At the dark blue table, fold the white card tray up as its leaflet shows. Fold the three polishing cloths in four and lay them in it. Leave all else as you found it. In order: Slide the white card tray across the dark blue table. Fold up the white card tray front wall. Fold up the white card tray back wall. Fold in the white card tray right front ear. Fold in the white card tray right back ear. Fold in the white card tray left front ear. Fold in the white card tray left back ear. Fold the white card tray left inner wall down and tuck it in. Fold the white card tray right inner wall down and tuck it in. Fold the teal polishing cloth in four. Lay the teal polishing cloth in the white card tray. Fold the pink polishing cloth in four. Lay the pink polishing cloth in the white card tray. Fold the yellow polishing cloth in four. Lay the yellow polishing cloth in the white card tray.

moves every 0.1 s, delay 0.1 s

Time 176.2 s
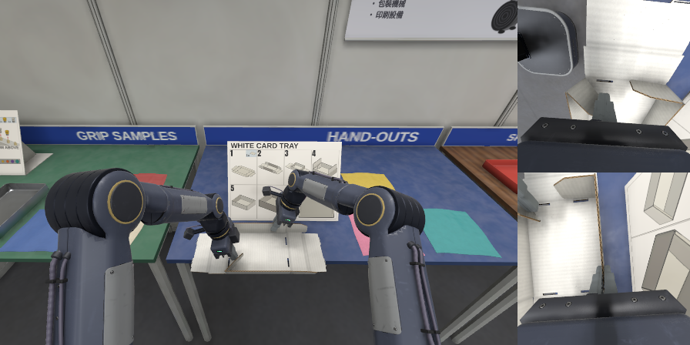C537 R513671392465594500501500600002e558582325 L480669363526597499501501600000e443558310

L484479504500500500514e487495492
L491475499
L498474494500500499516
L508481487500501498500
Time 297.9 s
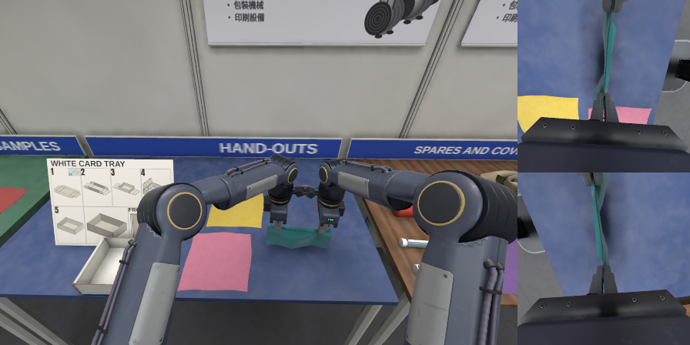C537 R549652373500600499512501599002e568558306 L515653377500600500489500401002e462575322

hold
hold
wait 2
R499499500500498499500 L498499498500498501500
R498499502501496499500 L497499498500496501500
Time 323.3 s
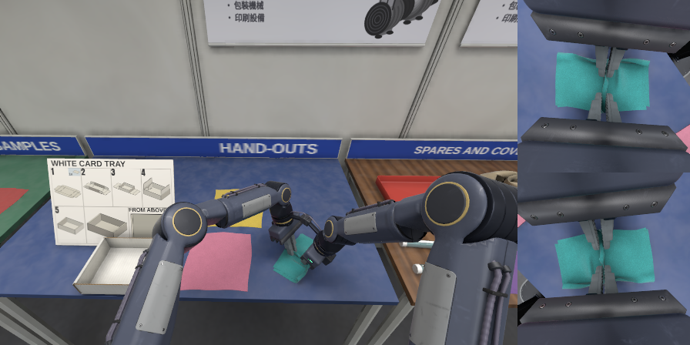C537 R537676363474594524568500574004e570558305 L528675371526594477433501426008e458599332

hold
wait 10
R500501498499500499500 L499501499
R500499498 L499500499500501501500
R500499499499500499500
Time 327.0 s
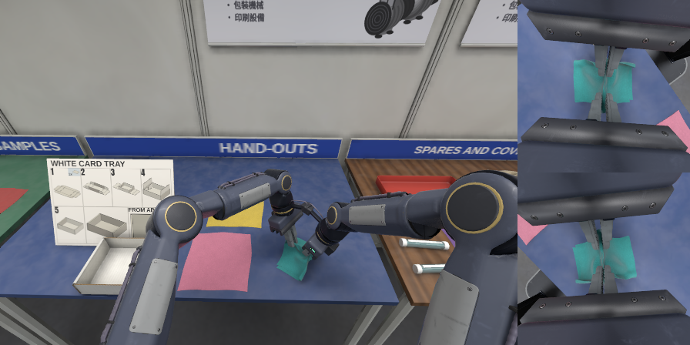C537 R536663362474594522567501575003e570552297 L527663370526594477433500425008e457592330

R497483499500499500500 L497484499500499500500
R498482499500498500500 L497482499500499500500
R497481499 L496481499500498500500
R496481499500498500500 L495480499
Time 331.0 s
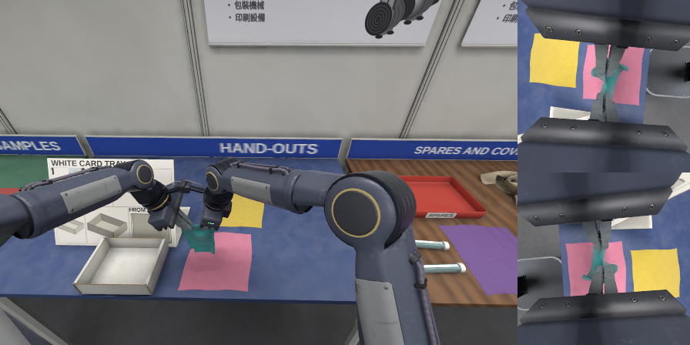C537 R461636366466593516501483599003e536557306 L449637366535592516499517402004e404556287

hold
hold
hold
hold
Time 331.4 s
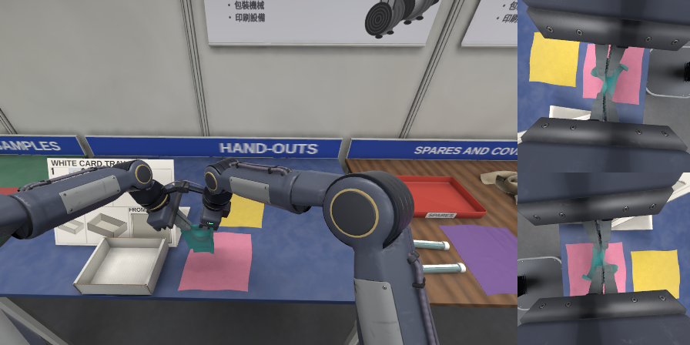C537 R460637366466593516501483599003e536557306 L448637366535592516499517401003e404556287

hold
hold
hold
hold
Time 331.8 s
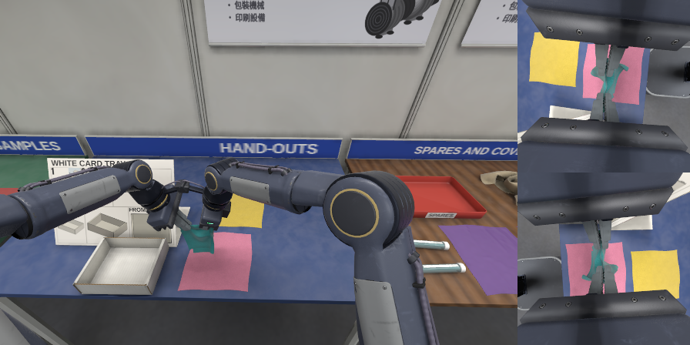C537 R461637366466593516501483599003e536557306 L448637366535592516499517401003e404556287

hold
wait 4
B500504500
B500514500
B500527500
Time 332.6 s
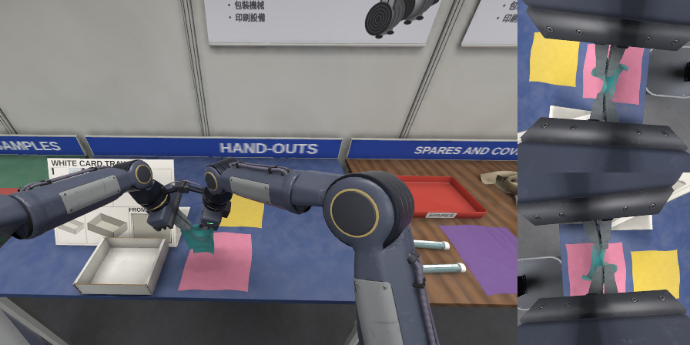C537 R460636366466593516501483599003e535557306 L448637366535592516499517401003e403556287

R498500499500500500500 B500538500
B500549500
B500556500
B500561499
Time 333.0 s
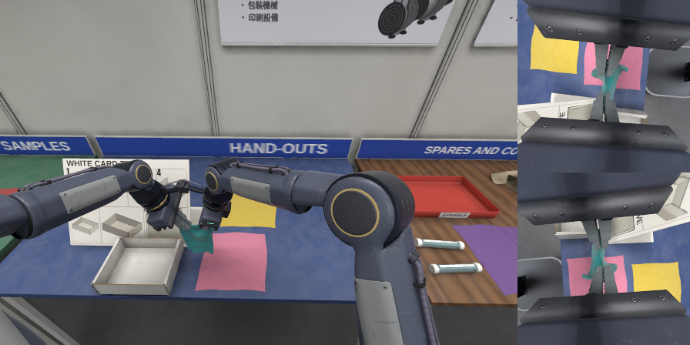C537 R460637366465592516501483599003e535557306 L448637366535592516499517401003e403556287

B500563499
B500564500
B500560500
B500555500
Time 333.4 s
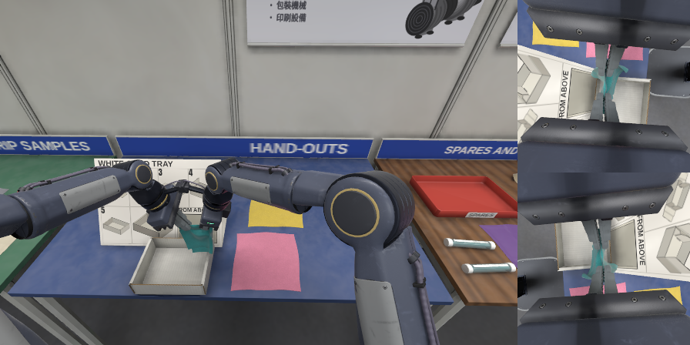C537 R461637366466593516501483599003e536557306 L448637366535592516499517401003e404556287

B500548500
B500537500
B500525500
B500511500
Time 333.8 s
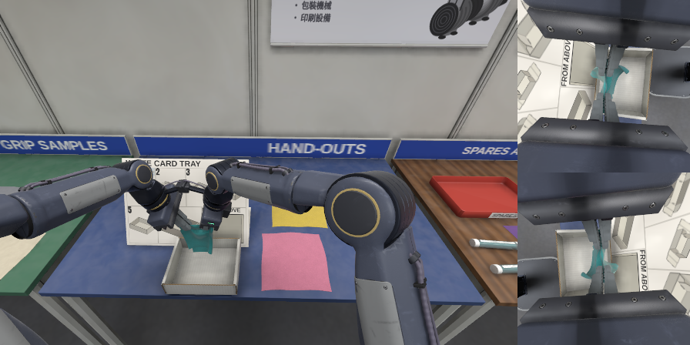C537 R461637366466593516501483599003e537557306 L449637366535592516499517401003e405556287

hold
hold
hold
hold
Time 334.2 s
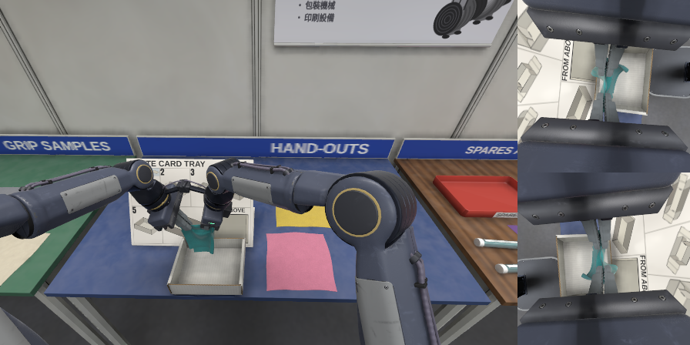C537 R461637366465592516501483599003e536557306 L449637366535592516499517401003e404556287

L501499499
hold
hold
hold
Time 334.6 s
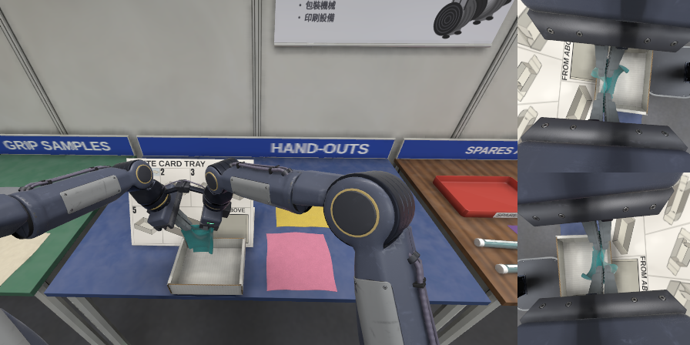C537 R461637366466593516501483599003e536557306 L449637366535592516499517401003e404556287

R501499499
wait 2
R501500497 L500499497
R501500494 L500499494499499501500
R501500490499499499500 L500499490498499501500
R501500488497499499500 L501499487498500500500
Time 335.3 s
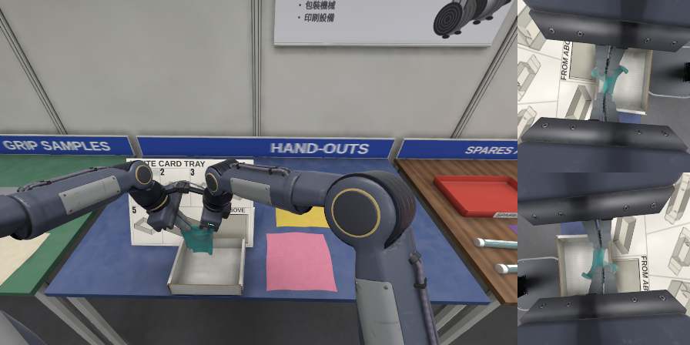C537 R461637365466593516501483599003e536556306 L449637365534593515499517401003e404556286

R500500484496500500500 L500499484497500500500
R500500481496500500500 L500500481496500500500
R500500478496500500500 L500500478495500500500
R500500475495500500500 L500500476495500500500
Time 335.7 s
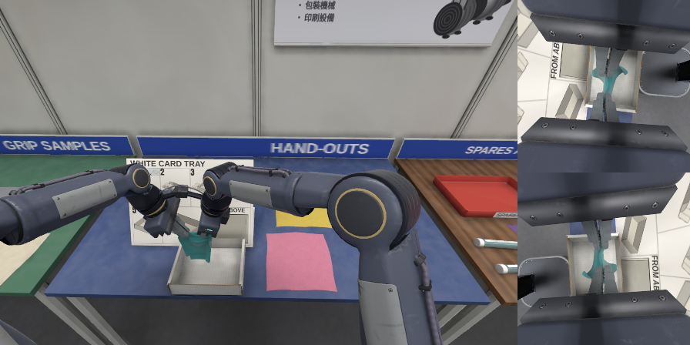C537 R460637359466593512501488599003e537555305 L448637359534593511500512401003e404554283

R499500473495500500500 L500501473494500500500
R499501472494499500500 L500501472494500500500
R499501471494499500500 L500501471494500500500
R500501470493500500500 L500501470493500500500
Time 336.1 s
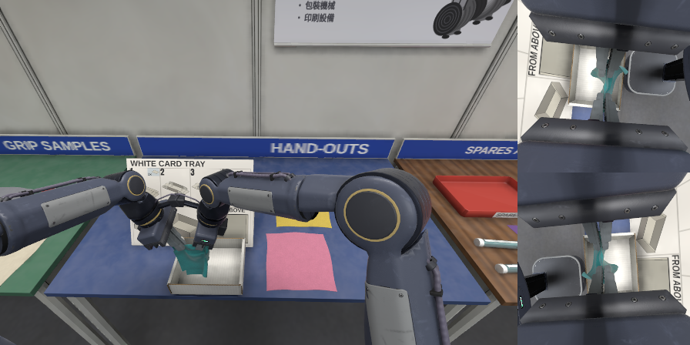C537 R459638348466594504501495600003e538553302 L448638349534594504500504400003e405551278

R499500470493500500500 L500500470493501500500
R499502470493500500500 L500501470493501500500
R500503470493500500500 L500502470493500500500
R501503471494500500500 L500503471493500500500
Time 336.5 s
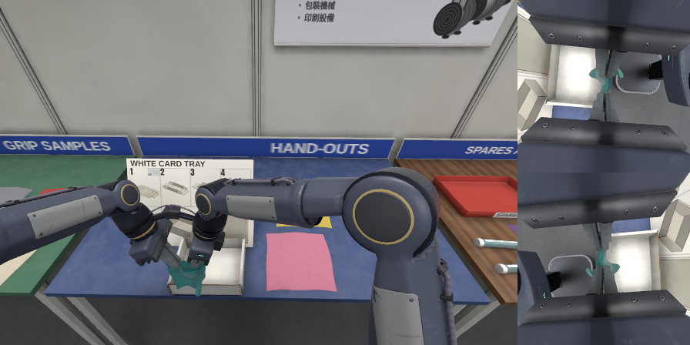C537 R459639336466594495501505600003e539551300 L447639336534594495499495400003e406548272

R501502474494500500500 L501503474494500500500
R501503475494500500500 L501503475494500500500
R501504478494500500500 L501503478494500500500
R501504482494499501500 L501504482494500500500
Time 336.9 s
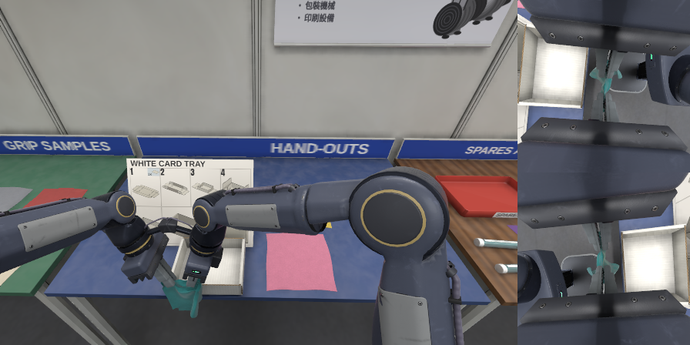C537 R459640325466593487501514599003e540550299 L447640325534593486500486401003e408546268

R501506487494499501500 L501506487495500500500
R501507491495500500500 L501507491496500500500
R501506494497500500500 L501506494496500500500
R501504496498500500500 L500504496
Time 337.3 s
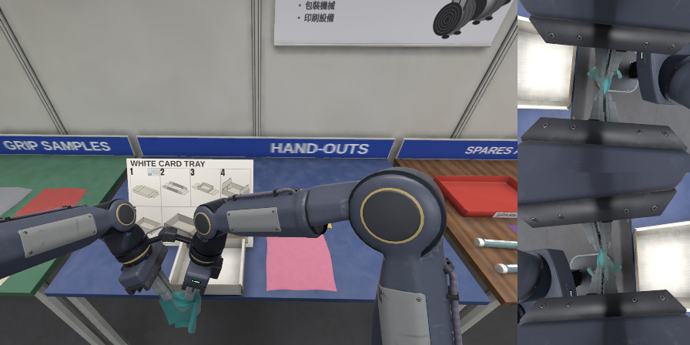C537 R459643319466592479500522597003e540551301 L447643319535592479500478402003e408546268

R501503499498500500500 L500503499498500501500
R501502502498500500500 L501501502498500501500
R501501505498500500500 L501501505498500500500
R501501506497500500500 L501501505498500500500
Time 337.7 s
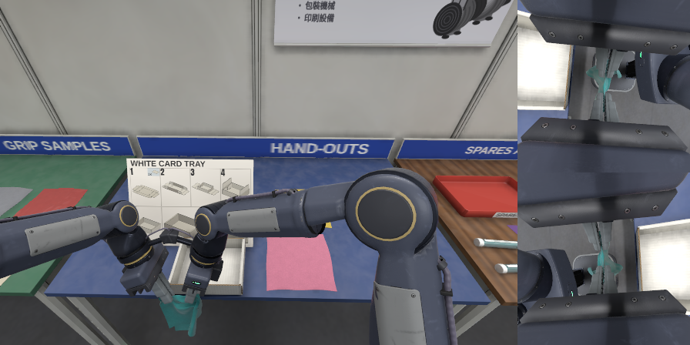C537 R459645319466591476500525597003e540553302 L447645319534591476500475403003e406548271

R501501506497500500500 L501501506497500500500
R501502506497500500500 L501502506497500500500
R501502507497500500500 L501502507497500500500
R501502508497500500500 L501502508497500500500
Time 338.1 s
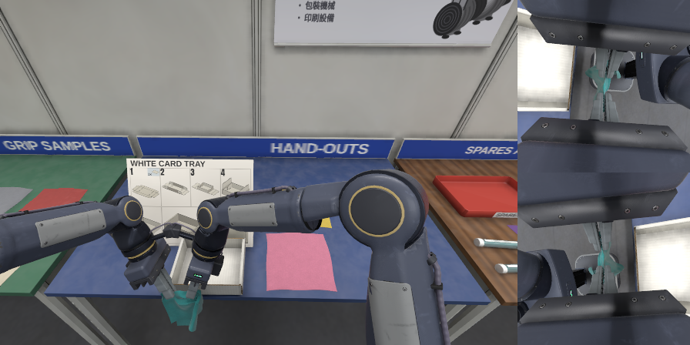C537 R459645322466590472501529596003e539555305 L447646322534590472500471404003e405550276

R501503508497500500500 L501502509497500500500
R501503509497500501500 L501503508497500500500
R501503509 L501504509498500500500
R501504511498500500500 L501504510498500500500
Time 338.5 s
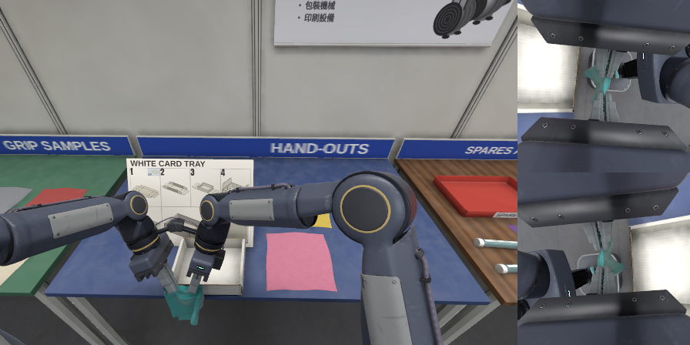C537 R459647326466588468500534594003e539559309 L447647326534588468500466406003e403554282

R501505511 L501504511498500500500
R501505511498500500500 L501505512
R501504512 L501505512499500500500
R501505512499500500500 L501505512
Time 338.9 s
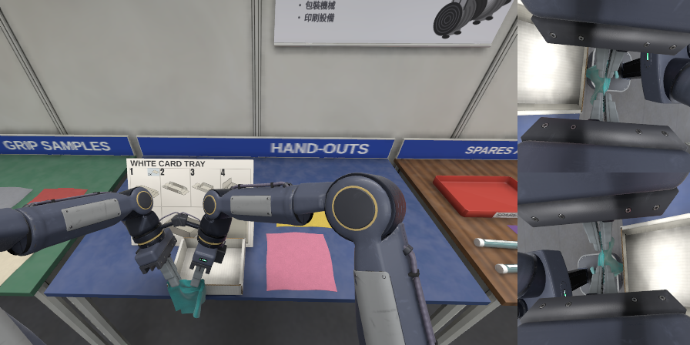C537 R459649331466588466500536593003e538562312 L447649331535587466500464407003e402558288

R500506512 L501505512499500501500
R500507512 L501506513
R501507513 L501507513
R501507513 L500507512
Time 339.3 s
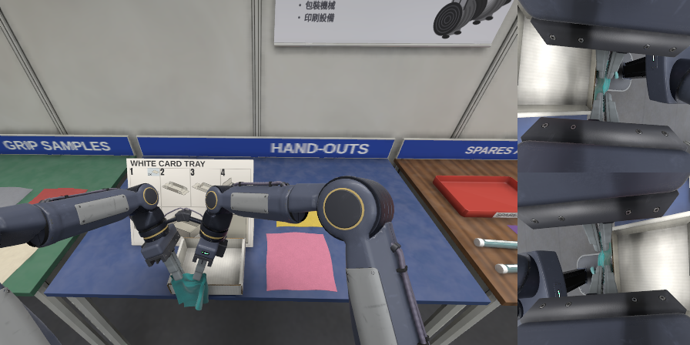C537 R459652336466587465500537593003e536567315 L447652337534587465500463407003e402562293

R501507513 L500507512e497513513
R501507512 L501507513
R501507513 L501507513
R501507512 L501507512501500500500
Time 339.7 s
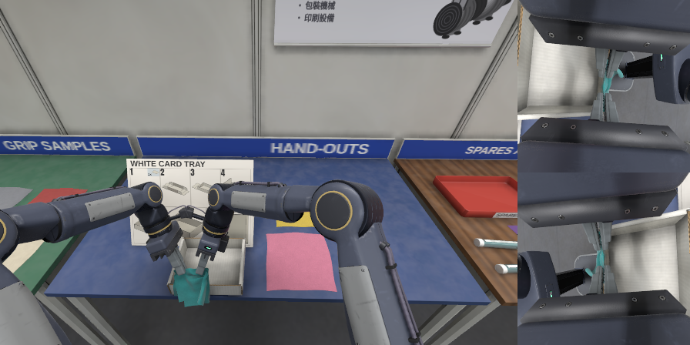C537 R459655342466587465500537593003e535571318 L447655342534587465500462407003e402567299

R501504507 L501504507
hold
hold
hold
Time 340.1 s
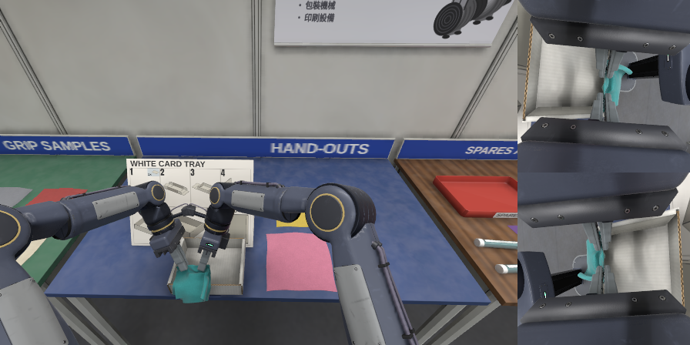C537 R459658346466587465500537593003e534574320 L447658346534587465500463407003e402569301

hold
hold
R502499499 L502499499
hold
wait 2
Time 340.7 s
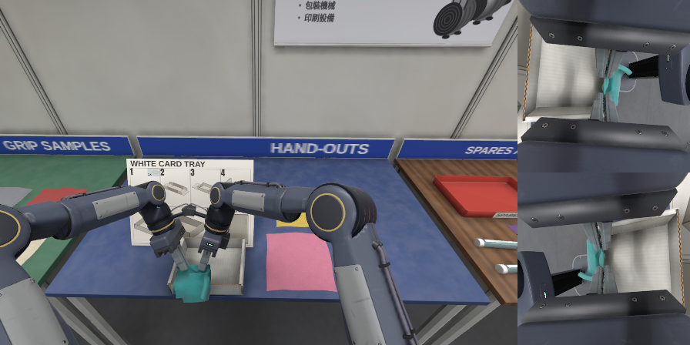C537 R459658346466587465500537593003e534574320 L447657346534587465500463407003e402569301

R501503504501500500500 L501503504501500500500
R501506510503500500500 L502506510502500500500
R501507512503500501500 L501508512502500500500
R501507511503500501500 L501507511503500500500
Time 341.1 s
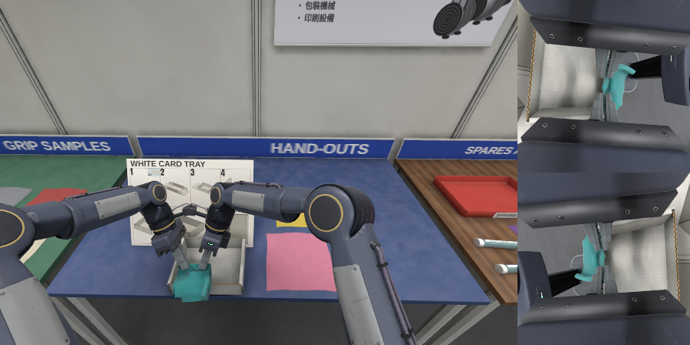C537 R459659348466588467500535594003e533575321 L448659348534588467500465407003e402571303

R501507511503500500500 L501507511503500500500
R501507512503501500500 L501507511503500500500
R501508511503500500500 L501507511504500500500
R501507510504500500500 L501506510504500500500
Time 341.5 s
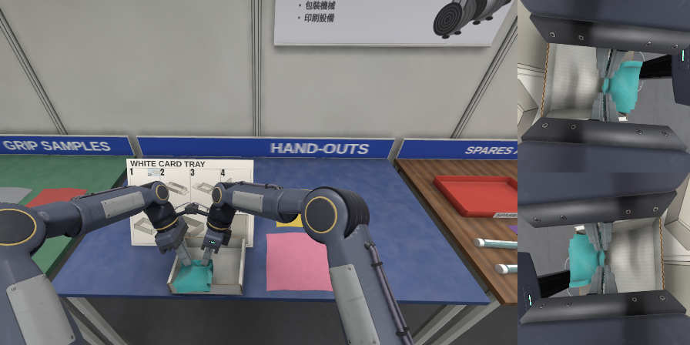C537 R459662353466589471501531595003e532578322 L448663353534589470499468405003e403574306

R501506509504500500500 L501506510503500500500
R501506509503500500500 L501506509503500500500
R501506509503500500500 L501506508503500501500
R501506508503500500500 L500506508503500501500
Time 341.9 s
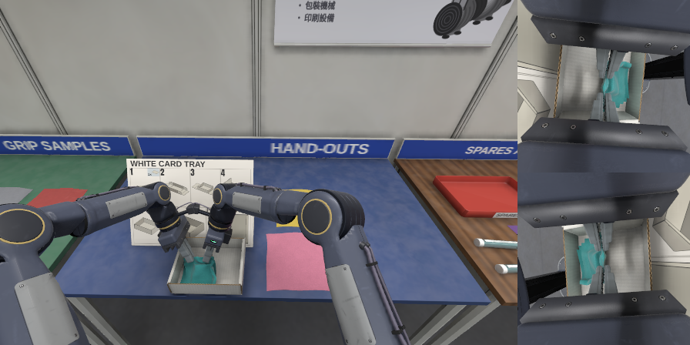C537 R459666358466591475500527596003e531580323 L448666358535590474499473404003e403576308

R501506507503500500500 L501506507503500500500
R501506506503500500500 L501506506503500500500
R501506504 L501506505503500500500
R501506503502500501500 L501506504
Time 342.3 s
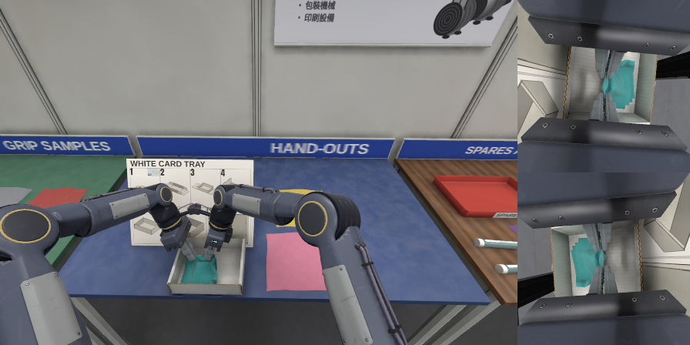C537 R459669361466592479500523597003e530582323 L448669361534591478499477403003e403578309

R501506503 L500506502501500500500
R501505502501500500500 L501505502501500500500
R501505501 L501505501
R501504500 L501504501
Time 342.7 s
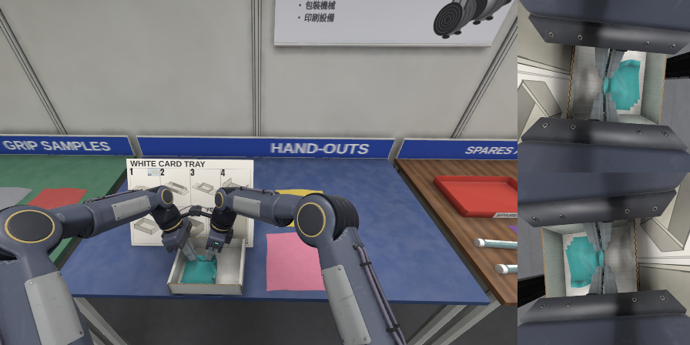C537 R459671363466592481500521598003e530584324 L448671363534592480499479402003e403580310

R501502500 L500502500
hold
hold
hold
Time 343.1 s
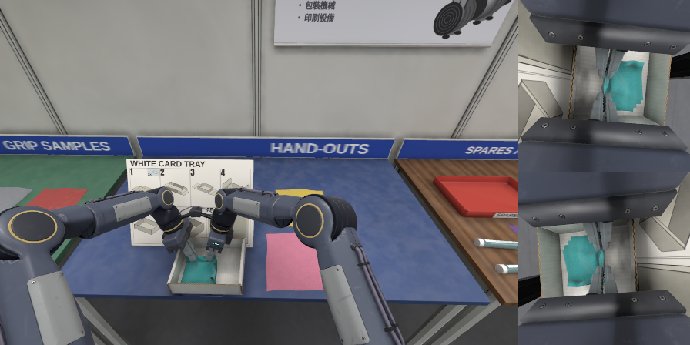C537 R459673363466592481501521598003e530585325 L448673363534592480499479402003e403580311

R500500499500500500523 L501500499500500500523
hold
hold
R501499500 L501498499501500501500
R501496501 L501495501
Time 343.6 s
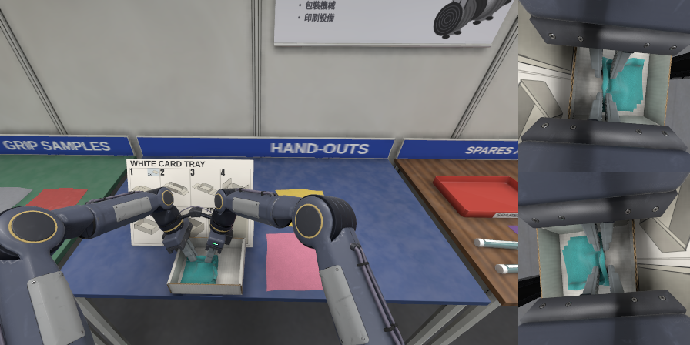C537 R459673363466592481501521598023e530585325 L448673363534592480499479402012e403581311

R501492502501500500500 L501492502502500500500
R501489503502500500500 L501490503
R501488503503500500500 L501488503502500500500
R501486502503500501500 L501486503503500500500
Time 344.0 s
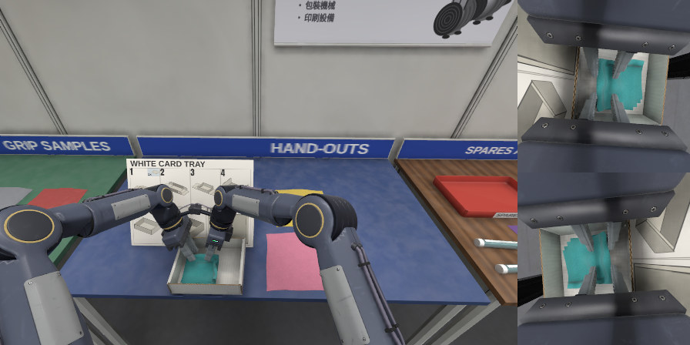C537 R459670365466592482501519598026e530584324 L448670365534592482499481402026e403579310

R501485501503500501503 L501485501503500500500
R501484500504500500500 L501484500504500500503
R500483498504500500505 L501483498505500500504
R500481497505500500500 L501482497505500500500
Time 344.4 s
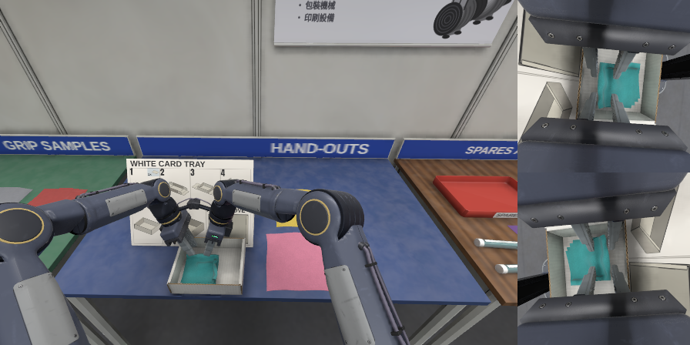C537 R459664366466593487501514599031e531579322 L448664366534593487499487401026e403575307

R502480497505500500500 L501481497505500500506
R505482497505500500500 L503481497504500501500
R509485497504500499500 L507484497504500501500
R516490498503500498500 L513490499503500502500
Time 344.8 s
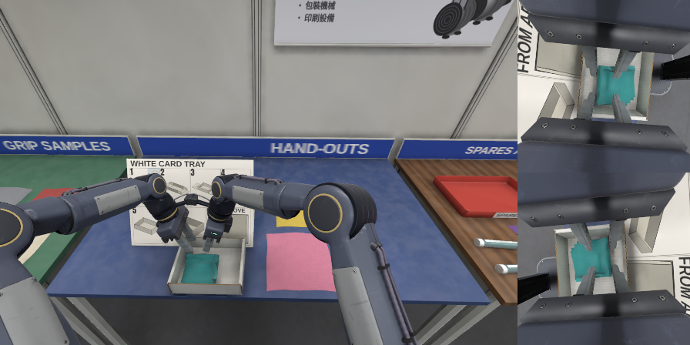C537 R460656365466594494501507600031e533572318 L448656365534594493499493400032e403569302

R523494499501500497503 L517495499501500503500
R528498500500500497500 L520497500500500503500
R529498500501500497500 L522498500501500503503
R530498500501500497500 L522498499501500503500
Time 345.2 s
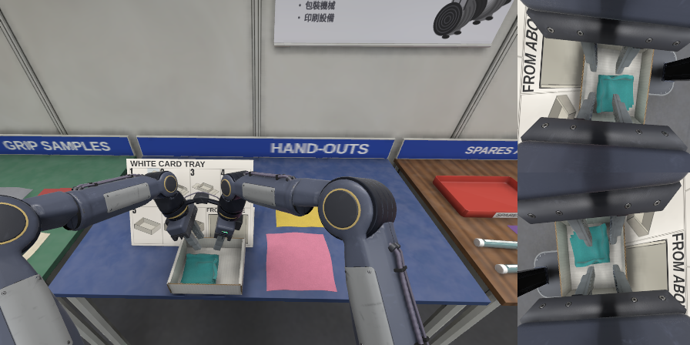C537 R470654365470595496501505600034e537567316 L456654365530595495500495400032e407566302

R531498500500500497500 L523498499501500503500
R532498500500500496500 L524498500500500504500
R532498500501499496500 L524498500500500504500
R532498499501499496503 L524498500501500504500
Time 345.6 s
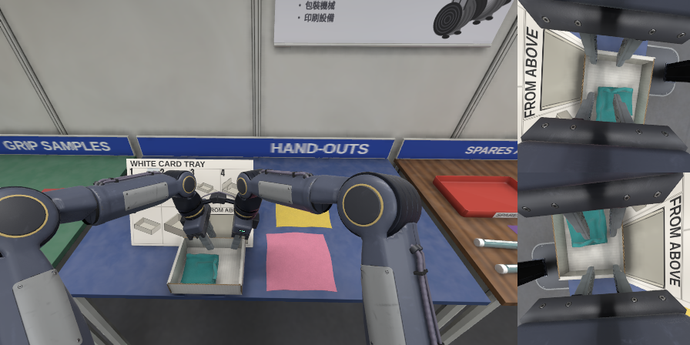C537 R483653365474597497501504600034e544563314 L465653365525597496500496400035e413565305

R532498499500500497500 L523498499501500503500
R532498500500500497500 L524498499501500503500
R533499500500500496500 L524498500501500504503
R532498500501500496500 L524497500501500504500
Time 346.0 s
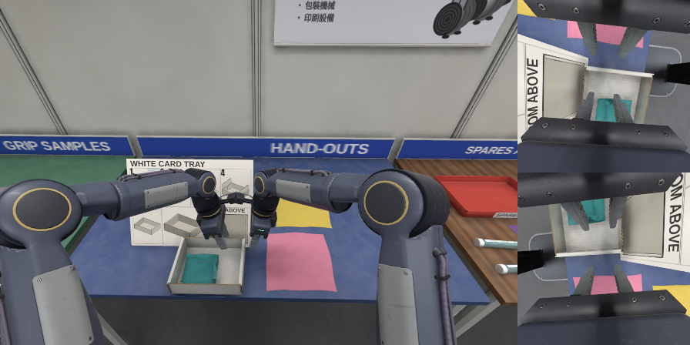C537 R496653365479598497501503600037e550560311 L475653365520598497500497400035e420564308

R531498500501500496500 L523497500500500503500
R530498500501500496500 L522498500500500503500
R530498500500500496500 L522499500501500504503
R530498499500500497503 L522498500501501504500e517504508
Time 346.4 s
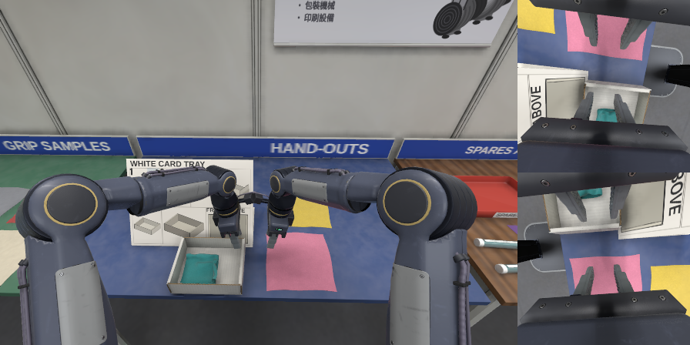C537 R510652365485599498501502600037e556558308 L485652365515599498500498400039e428564312

R530498499501500497500 L522498500501501503500
R528498499501500497500 L521498500501500503500
R527498500500500497500 L520498499500500503500
R526499500500500496500 L519498500500500503500
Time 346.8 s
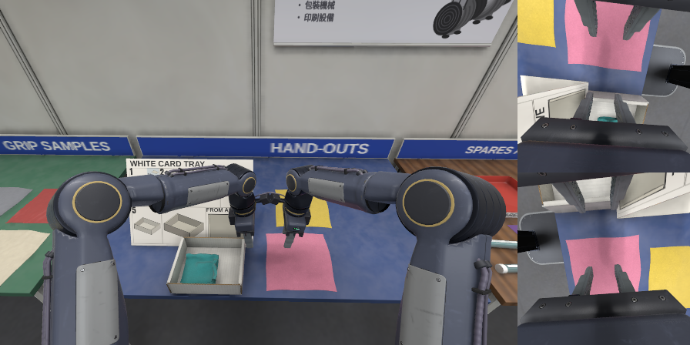C537 R522652365489599499501501600040e561556305 L494652366510600499500499400039e435565315

R525499500e504497496 L519499500501500503500
R524498499501500497500 L517498499501500502500
R523498499501500497500 L516498499501500502503
R521498500500500497500 L516498500501500502500
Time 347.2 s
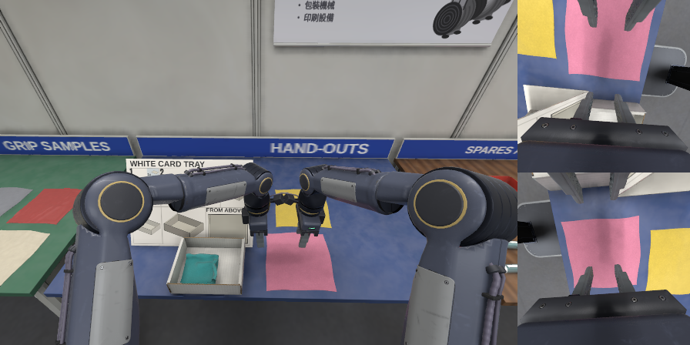C537 R533651365494600499501501600040e563554303 L502651366506600499500499400039e443566316

R520498500500500498500 L515499500500500502500
R519498500500500498500 L514499500500500502500
R517499499501500498503 L512498499501500502500
R515499499501500498500 L511499499501500502500
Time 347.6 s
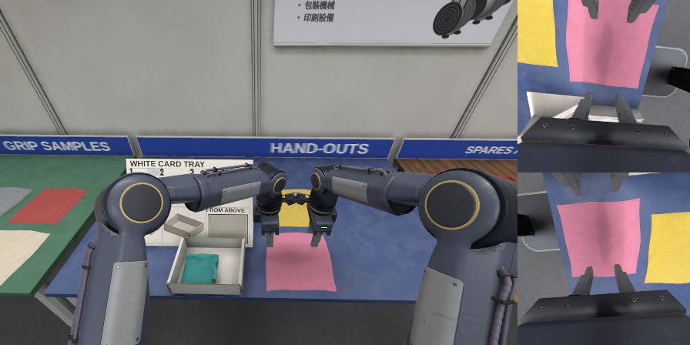C537 R541651366497600499501501600040e566554301 L508651366503600500500500400042e449567318

R514499499500500498500 L510498499
R512499500500500498500 L509499499500500501500
R510498500 L508499499500500501500
R506498499 L504499499500500501500
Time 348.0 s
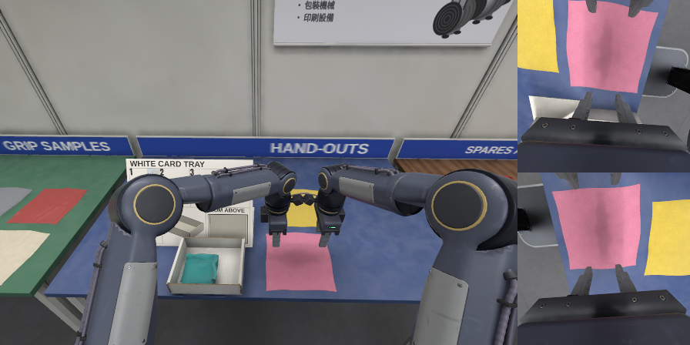C537 R547651366499600500501500600043e567553300 L513651366501600500500500400042e454568318

R502499499
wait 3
L500499499
R498500499
hold
hold
